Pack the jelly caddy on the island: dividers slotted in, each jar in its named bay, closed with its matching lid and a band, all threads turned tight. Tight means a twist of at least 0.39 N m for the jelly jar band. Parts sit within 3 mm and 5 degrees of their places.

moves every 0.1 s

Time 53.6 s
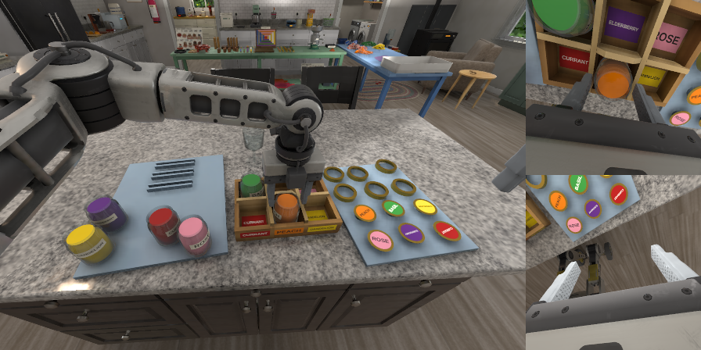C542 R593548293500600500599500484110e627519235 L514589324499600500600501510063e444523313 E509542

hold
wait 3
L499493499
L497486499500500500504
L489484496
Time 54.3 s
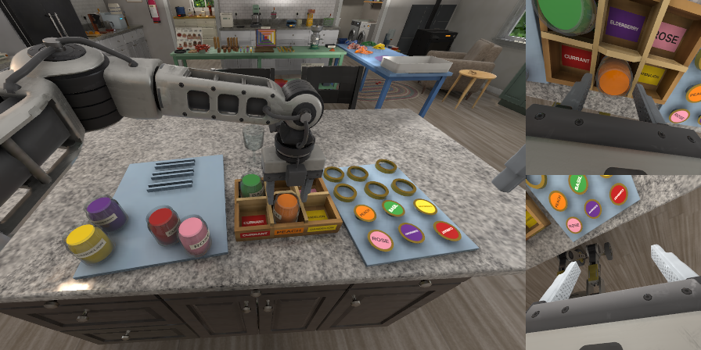C542 R593548293500600500599500484110e627519235 L513587324499600500600501510064e443521313 E509542

L480486493500499500500
L467490489500497500500
L457494485500497500500
L452497483500497500500
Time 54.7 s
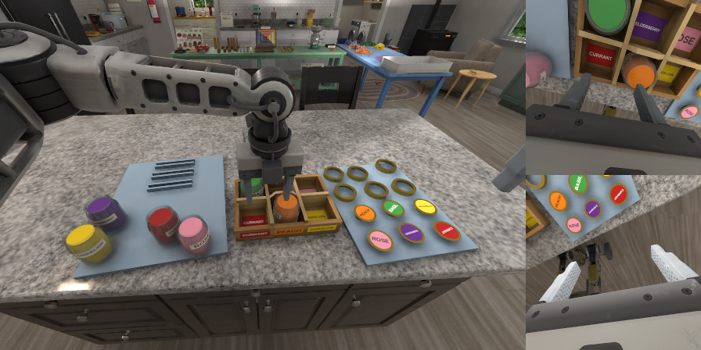C542 R593548293500600500599500484110e627519235 L500581319500600500599500513067e429519311 E509542

L452497483499496500500
L452497483499496500500
L452497483500497500500e454499476
L453497483500497500500e455499472
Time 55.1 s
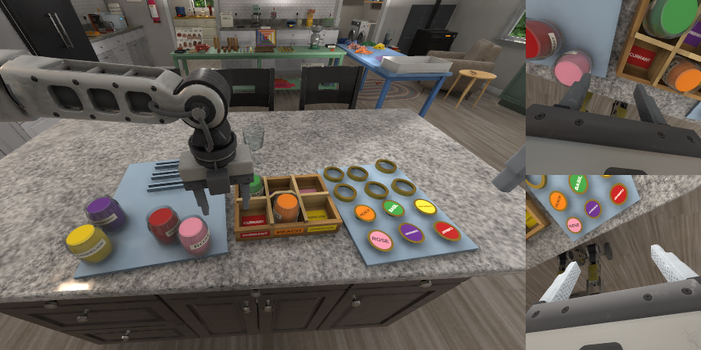C542 R594548293500600500599500484110e627519235 L479580312500600501598500518067e408519302 E509542

L457497485499497500500
L468498489499498501500
L480498493500499501500
L490499496
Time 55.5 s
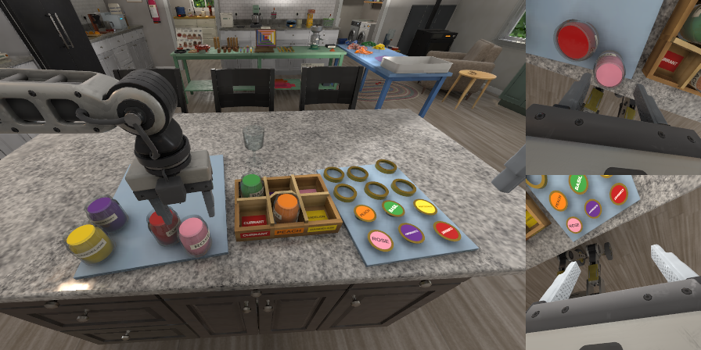C542 R594548293500600500599500484110e627519235 L465579307500600500598500521067e394520292 E509542

hold
hold
hold
L500504501
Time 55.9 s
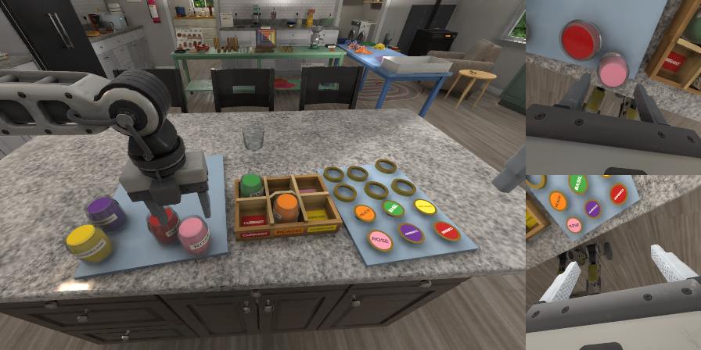C542 R593548293500600500599500484110e627519235 L464579306500600500598500521067e393520292 E509542

L500509501
L500515500
L500519500
L500516500
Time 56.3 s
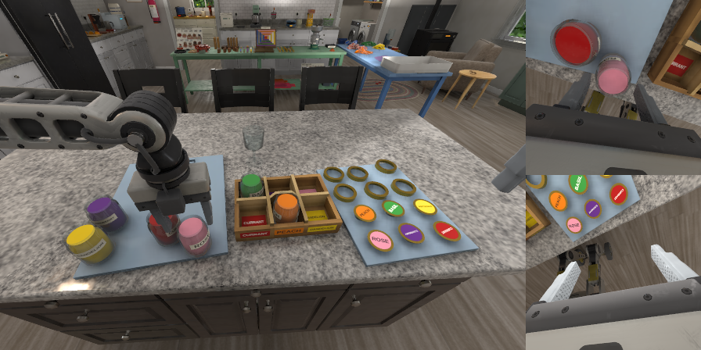C542 R593548293500600500599500484110e627519235 L464586307500600500598500521067e394523292 E509542

L500511500
L500506500
L500502500
hold
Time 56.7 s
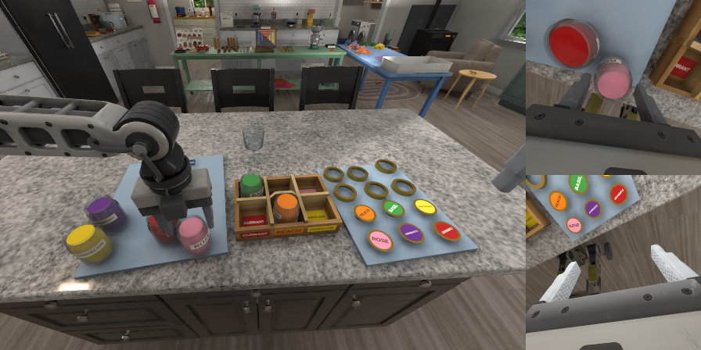C542 R593548293500600500599500484110e627519235 L464588307500600500598500521067e394524293 E509542

L500499500500499500476
hold
L500500500
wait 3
L500492500
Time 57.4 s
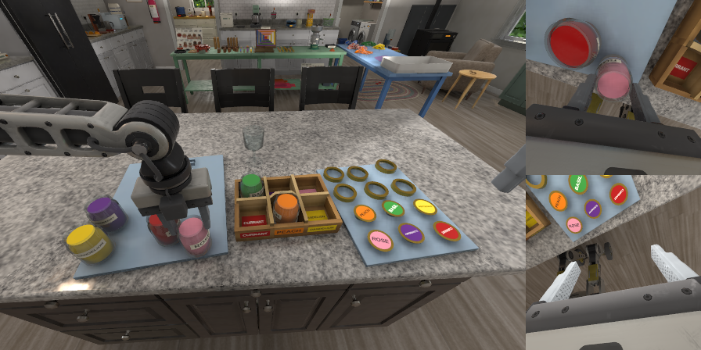C542 R593548293500600500599500484110e627519235 L464588307500600500598500522053e394524293 E509542

L500482500
L501467501
L502456502e502480497
L509459505e509479503
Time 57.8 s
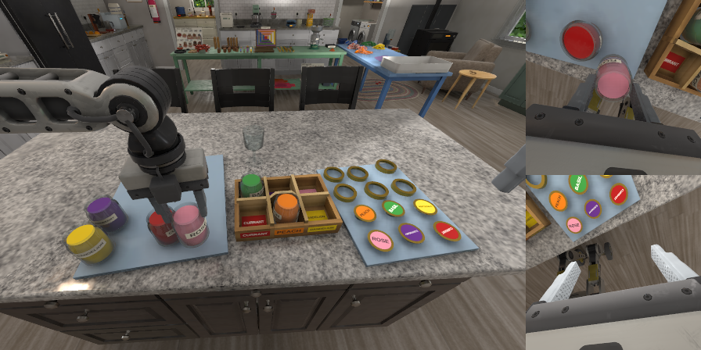C542 R594548293500600500599500484110e627519235 L464575307500600500598500522053e394519292 E509542

L519471510e519483512
L531484518e530487521
L540491524500500500500e540490526
L545495526e546494527
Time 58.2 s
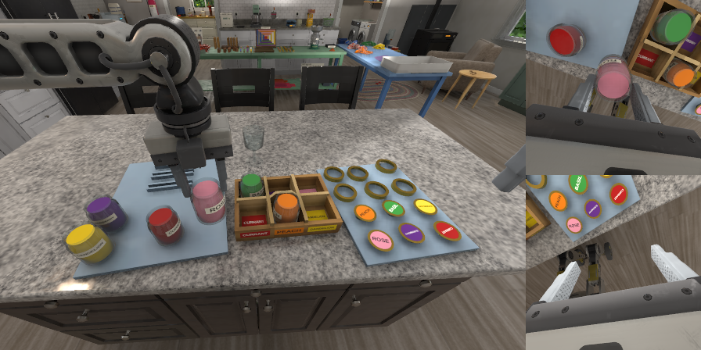C542 R594548293500600500599500484110e627519235 L474567312500600500598500522053e406513300 E509542

L547497527e547493523
L547497527
L546497527
L546498527
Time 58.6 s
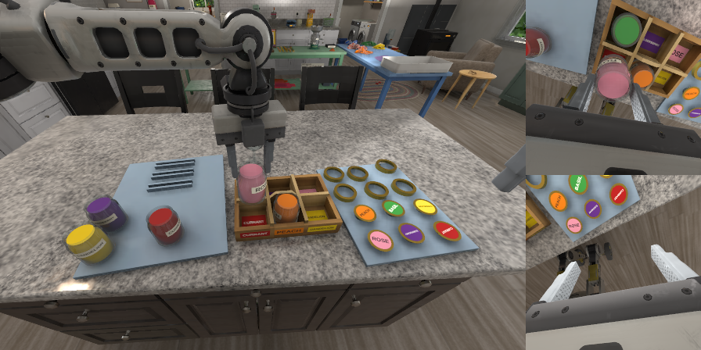C542 R593548293500600500599500484110e627519235 L497566325500600499598501522053e427511308 E509542

L547499527
L547501527
L546503528
L544507527
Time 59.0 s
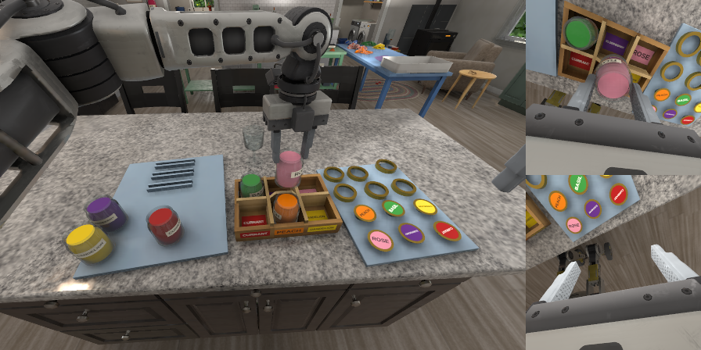C542 R593548293500600500599500484110e627519235 L517566337500600499598500522053e450513311 E509542

L540510524
L530510518
L519507513
L508503507
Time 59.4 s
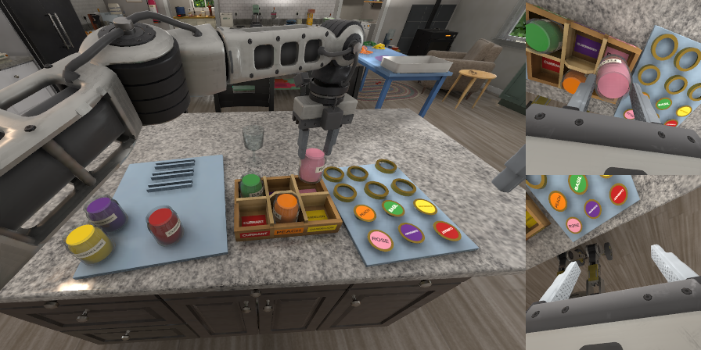C542 R593548293500600500599500484110e627519235 L530570344500600499598500522053e468518309 E509542

hold
hold
hold
L500499500
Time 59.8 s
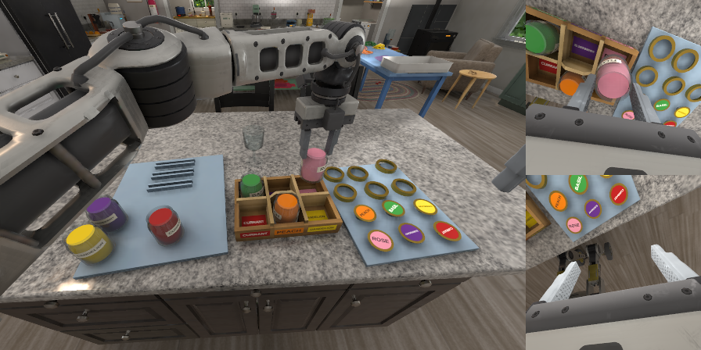C542 R593548293500600500599500484110e627519235 L531571345500600500598500522053e469518309 E509542

L500502500
L500507500
L500515500
L500523500
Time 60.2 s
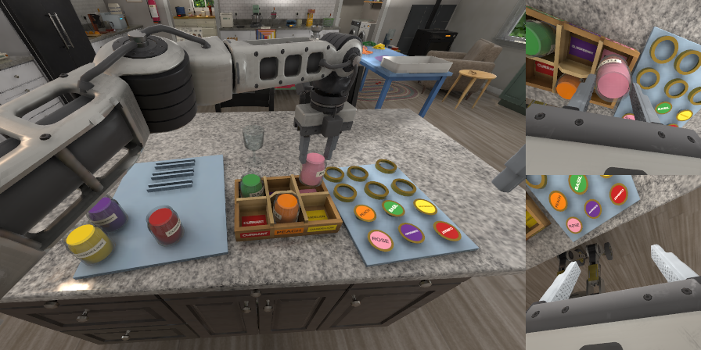C542 R593548293500600500599500484110e627519235 L531576345500600500598500522053e469520309 E509542

L500528500
L499529500
L499524499
L500516499
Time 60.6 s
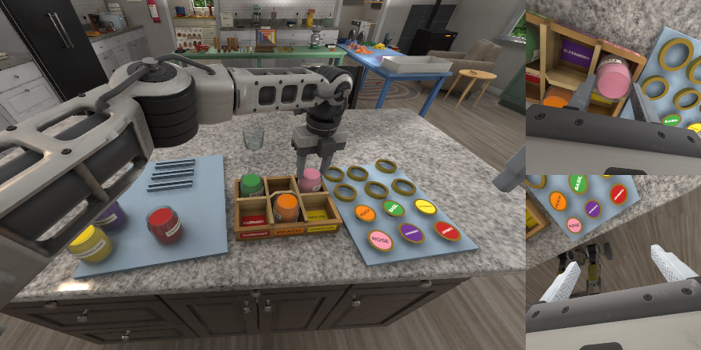C542 R593548293500600500599500484110e627519235 L531588345500600500598500522053e468526310 E509542

L500507499
L500502500
L500501500500500500510
hold
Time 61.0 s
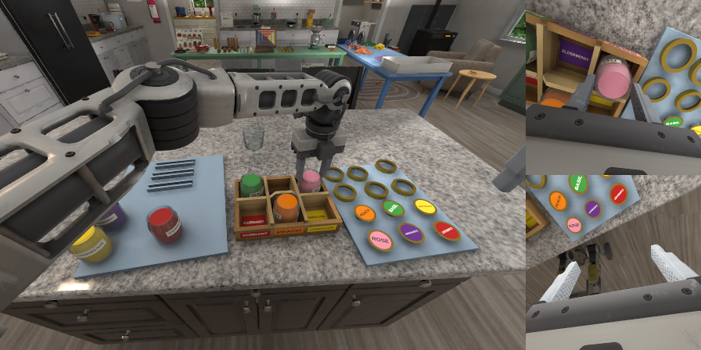C542 R593548293500600500599500484110e627519235 L531589345500600500598500522063e468527310 E509542

hold
hold
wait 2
L500492500
L497485499500500500504
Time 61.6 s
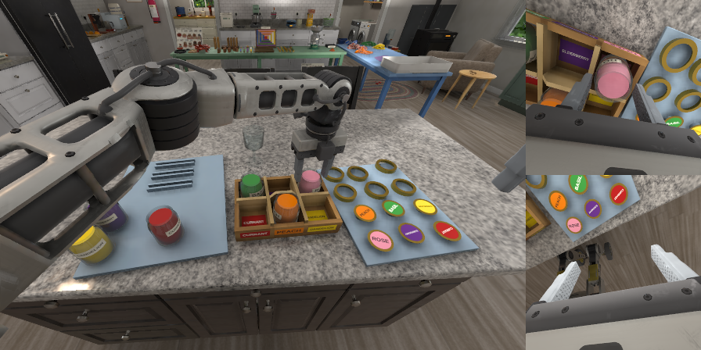C542 R593548293500600500599500484110e627519235 L531588345500600500598500522063e468527310 E509542

L488484495
L477487491
L464491487
L455496483
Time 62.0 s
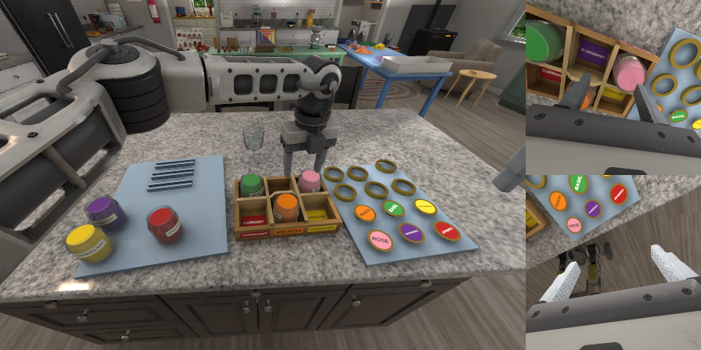C542 R593548293500600500599500484110e627519235 L524582342500600500598500522067e456521312 E509542

L450498481
L450498481
L450498481
L450498481
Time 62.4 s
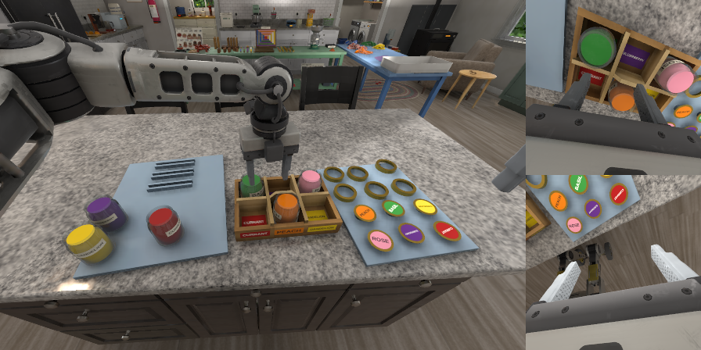C542 R593548293500600500599500484110e627519235 L500581333500600501598499522067e432519312 E509542

L449498481e450496485
L449498481e451496481
L450499481e453500478
L450499481e454502474
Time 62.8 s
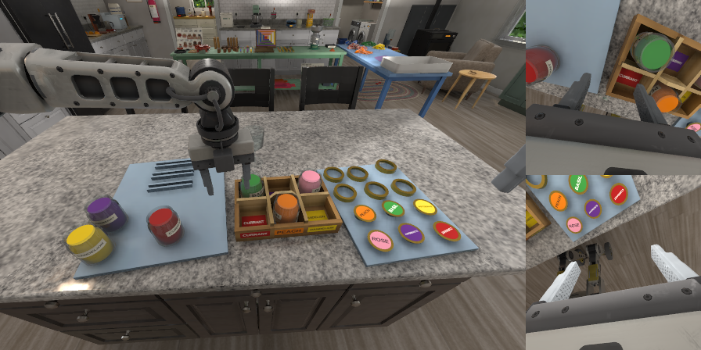C542 R593548293500600500599500484110e627519235 L479580325500600501598499522067e410518304 E509542

L450498481e455503470
L450497481
L451498481
L455499483
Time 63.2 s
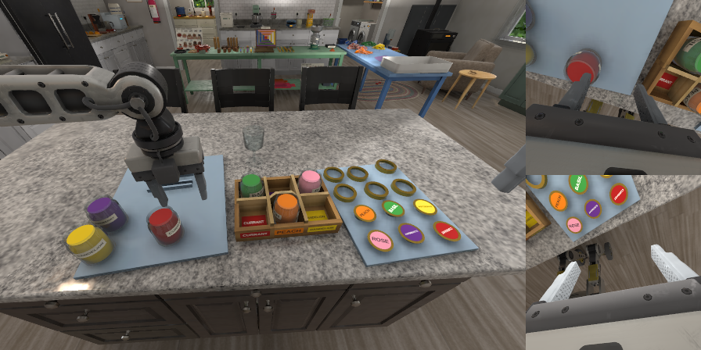C542 R594548293500600500599500484110e627519235 L457579317500600500598499522067e390520289 E509542

L466499487
L478499492
L490499496
L497500499
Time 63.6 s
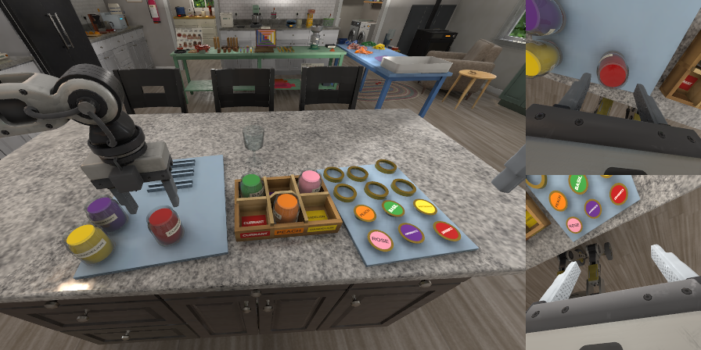C542 R594548293500600500599500484110e627519235 L447579313500600500598500522067e383523279 E509542

hold
hold
L500504500
L500509500
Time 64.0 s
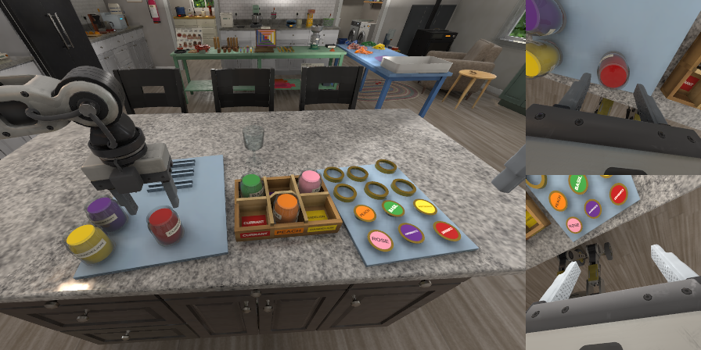C542 R593548293500600500599500484110e627519235 L447580313500600500598500522067e383524279 E509542

L500515500
L500519500
L501516500
L500511500
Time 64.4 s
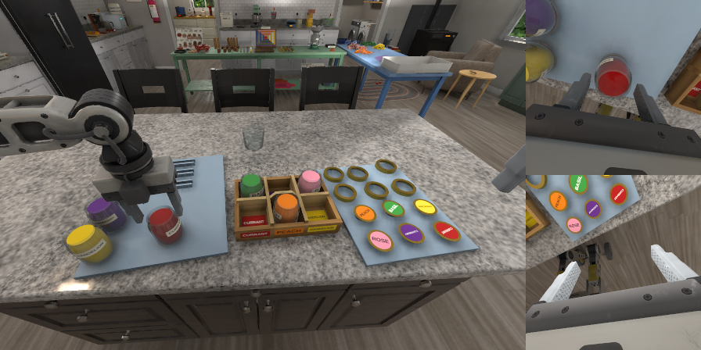C542 R593548293500600500599500484110e627519235 L447587313500600500598500522067e383526280 E509542

L500506500
hold
hold
L500500500500500500476
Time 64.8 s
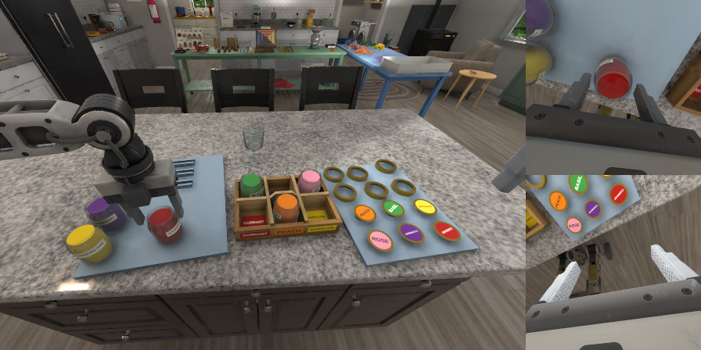C542 R593548293500600500599500484110e627519235 L447588313500600500598500522067e383526280 E509542

hold
hold
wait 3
L500493500
L502486500
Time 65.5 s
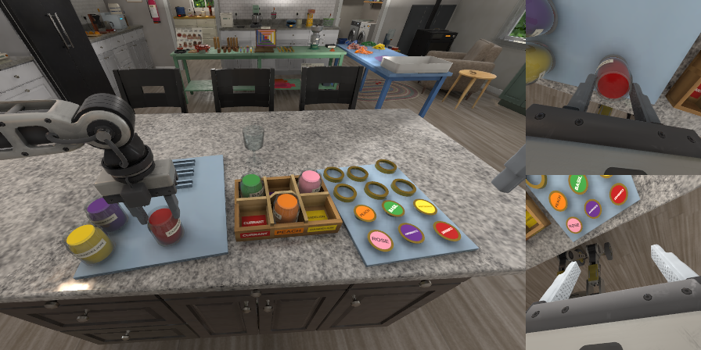C542 R593548293500600500599500484110e627519235 L447587313500600500598500522053e383526280 E509542

L511481502500501500500
L521478504e514485517
L532479507500501500500e523482526
L541483509500502500500e531483532
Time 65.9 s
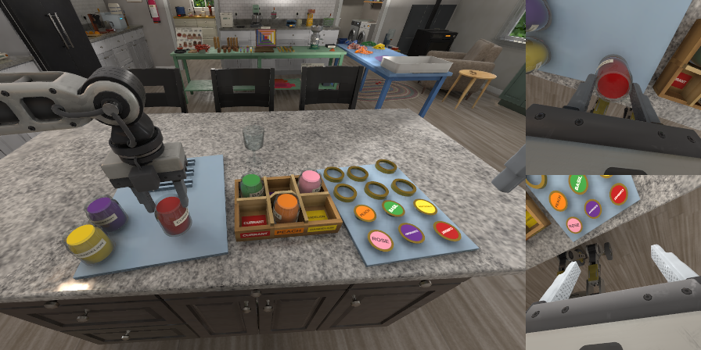C542 R593548293500600500599500484110e627519235 L455579314500600499598500521053e389521287 E509542

L546486509e536485533
L547487509501502500500e539486530
L547488509e540488527
L546490509500502499500e542491524
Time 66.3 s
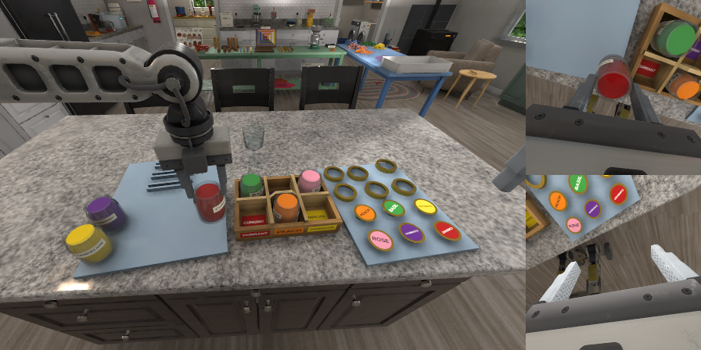C542 R593548293500600500599500484110e627519235 L475574318499600500598501518053e406515300 E509542

L545492509e541492520
L541493508500502500500
L531494506
L519496504
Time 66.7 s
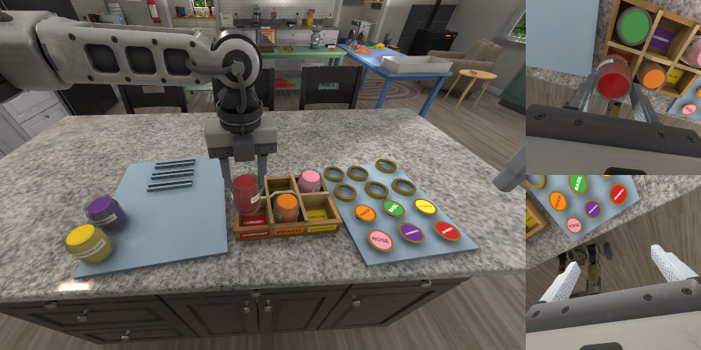C542 R593548293500600500599500484110e627519235 L492571322499600499599501515053e422512307 E509542

L508498502
hold
L500499500
hold
L500500500
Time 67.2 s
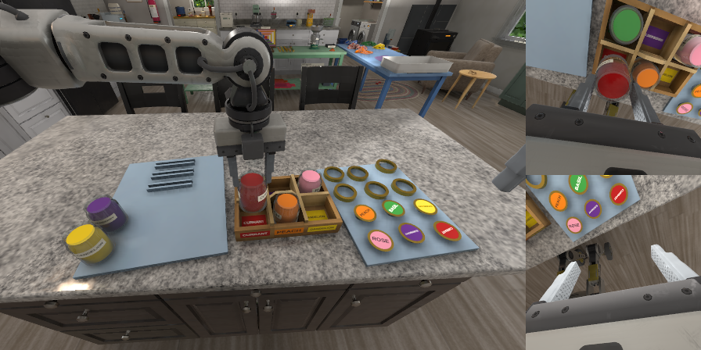C542 R593548293500600500599500484110e627519235 L495571322500600499599500516053e424512308 E509542

L500505500
L500511500
L500519500
L500525499
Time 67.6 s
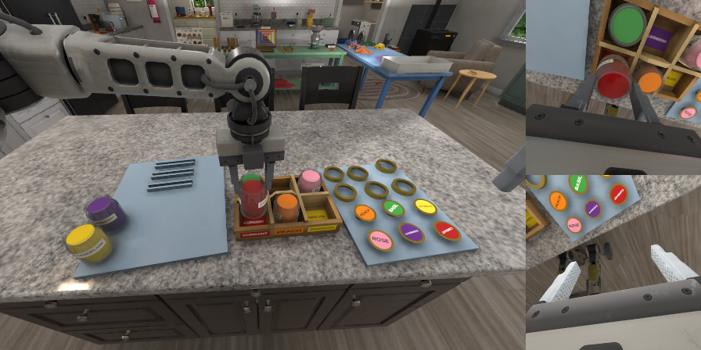C542 R593548293500600500599500484110e627519235 L495576322500600500599500516053e424514309 E509542

L500529499
L500527500
L500520500
L499512499
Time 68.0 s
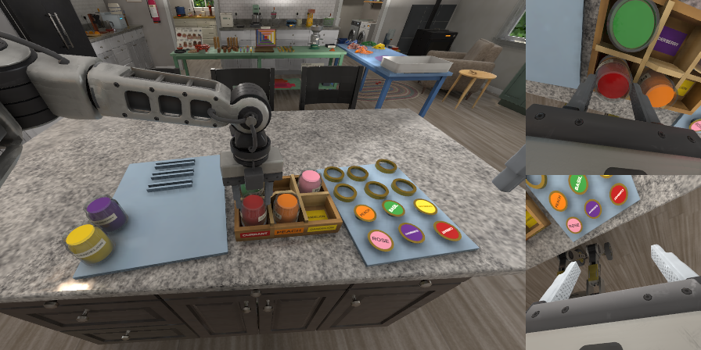C542 R593548293500600500599500484110e627519235 L495588322500600499599500516053e425520310 E509542

L500504500
L500501500500500500510
L500501500
hold
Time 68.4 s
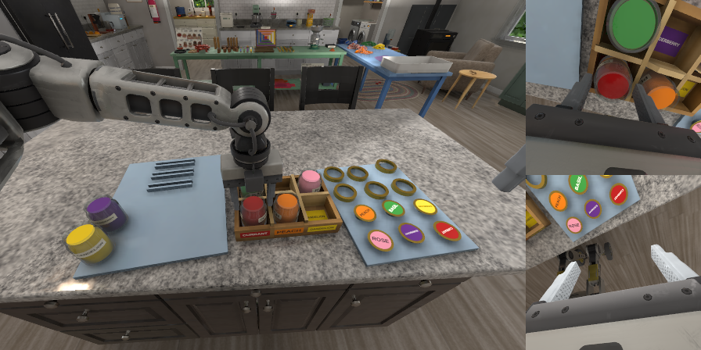C542 R593548293500600500599500484110e627519235 L495589322500600500599500515063e425521310 E509542

hold
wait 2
L499492500
L496484500500500500504
L485483500
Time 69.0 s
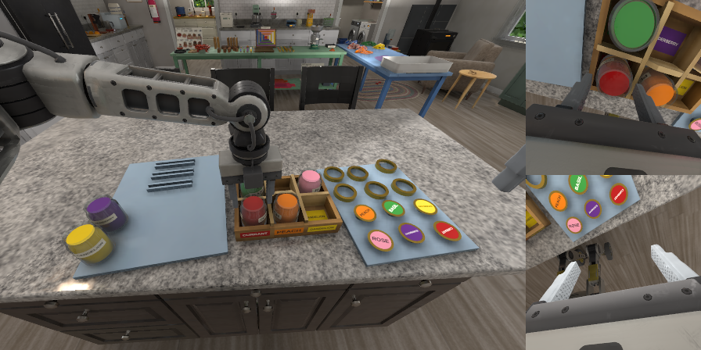C542 R593548293500600500599500484110e627519235 L494586322500600500599500516065e424519310 E509542

L472486500
L457492499e460495482
L448496499
L445498498
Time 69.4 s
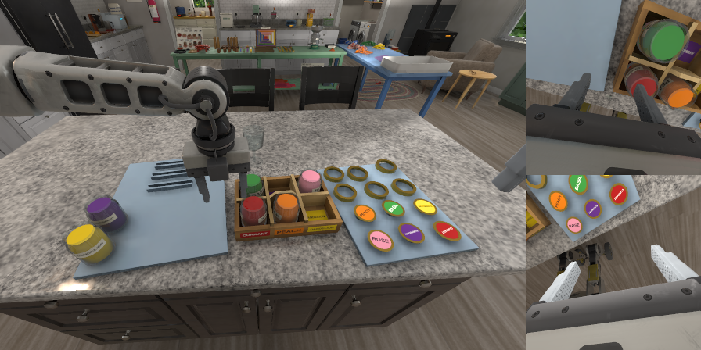C542 R593548293500600500599500484110e627519235 L480582322500600500599500516067e408518302 E509542

L444498499
L444497499
L444497499
L444498499
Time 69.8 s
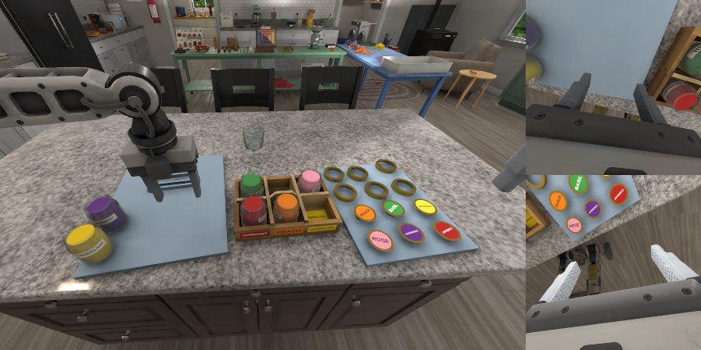C542 R593548293500600500599500484110e627519235 L456581321500600500599500515067e389522287 E509542

L444498499
L444497499
L444497500
L445498499
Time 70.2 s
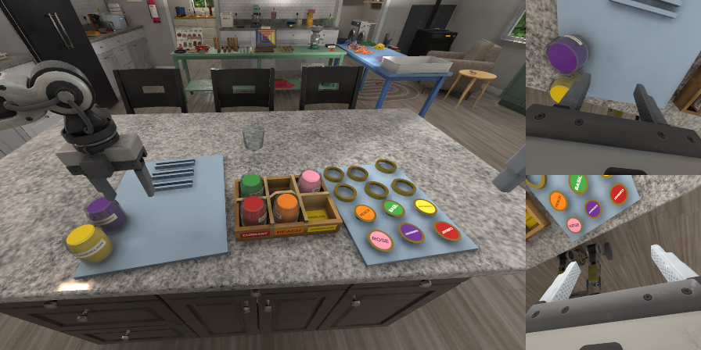C542 R594548293500600500599500484110e627519235 L428579321500600500599500515067e377527270 E509542

L449498499
L461499499
L474499500
L488500500
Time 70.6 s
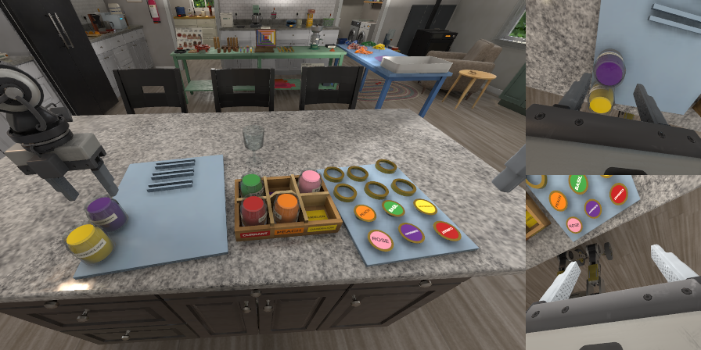C542 R594548293500600500599500484110e627519235 L411579321500600500599500515067e373531260 E509542

L497500500
L500500500
hold
hold
L500504500
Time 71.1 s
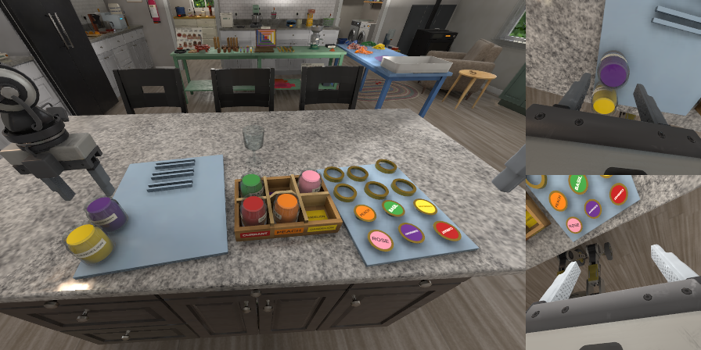C542 R593548293500600500599500484110e627519235 L410579321500600500599500515067e373531259 E509542

L500509500
L500515500
L500518500
L500516500
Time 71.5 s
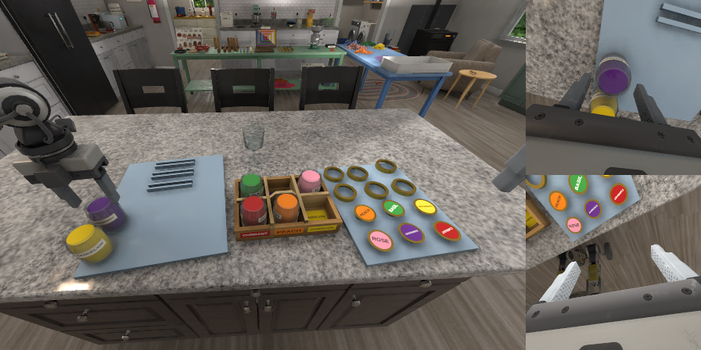C542 R593548293500600500599500484110e627519235 L410586321500600499599500515067e373531259 E509542

L500511500501500500500
L500506500
hold
hold
L500500500500500500476
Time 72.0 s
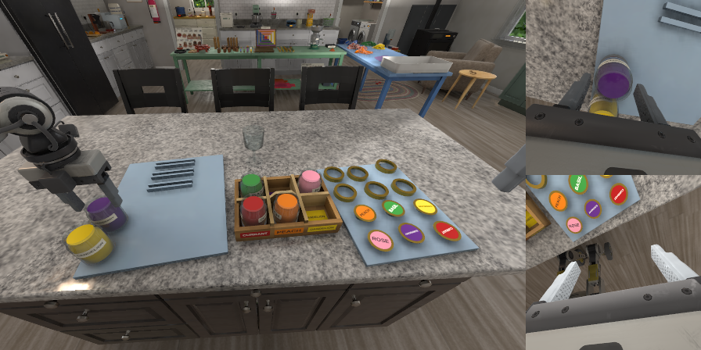C542 R593548293500600500599500484110e627519235 L410588321500600500599500516067e373532259 E509542

hold
hold
hold
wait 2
L500492500
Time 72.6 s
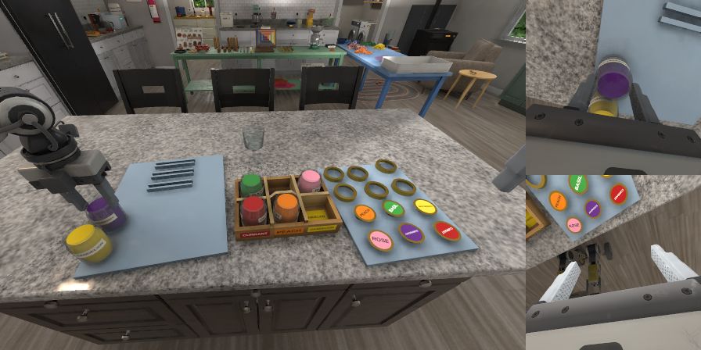C542 R593548293500600500599500484110e627519235 L410588321500600500599500516052e373532259 E509542

L500483500
L501467501
L502456501
L509460502
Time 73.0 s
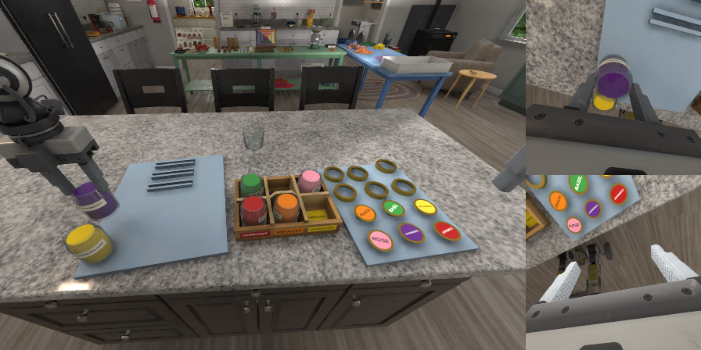C542 R594548293500600500599500484110e627519235 L410573321500600500599500516052e373531260 E509542

L519471504e506489515
L533484508e510484525
L544492510e513482530
L550497511
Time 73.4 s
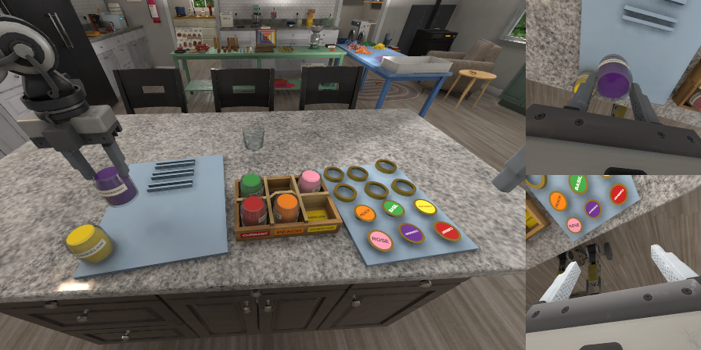C542 R593548293500600500599500484110e627519235 L426567324499600500599501516052e377525269 E509542

L551497511
L552497511
L552497511
L551497512e532484534
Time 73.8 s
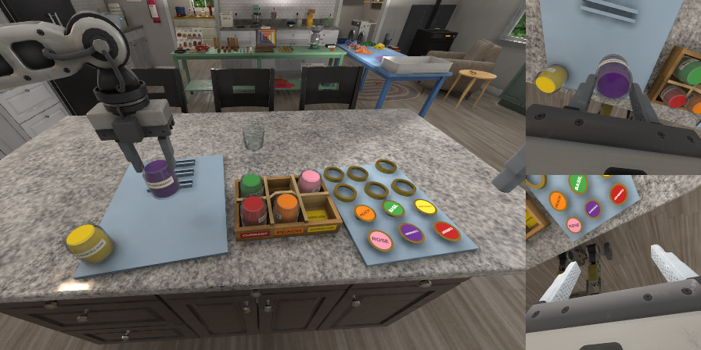C542 R593548293500600500599500484110e627519235 L448567329499600500599501516052e388518286 E509542

L551497512
L551497511
L552497511
L552497512
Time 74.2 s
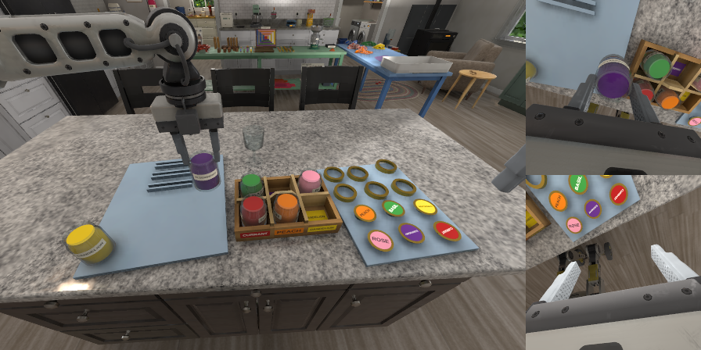C542 R593548293500600500599500484110e627519235 L471566334499600500599501516052e405513299 E509542

L551497512
L551498511
L551499511
L551499512e549497513
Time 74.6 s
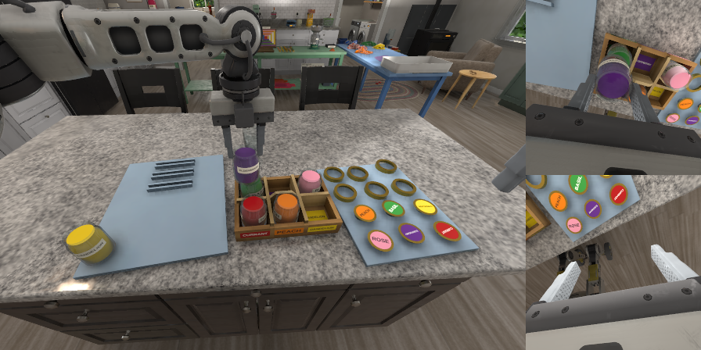C542 R593548293500600500599500484110e627519235 L493566339500600500599500516052e425512308 E509542

L549500511e549498509
L543503509e543502506
L534506508e535505504
L521508506e522505502
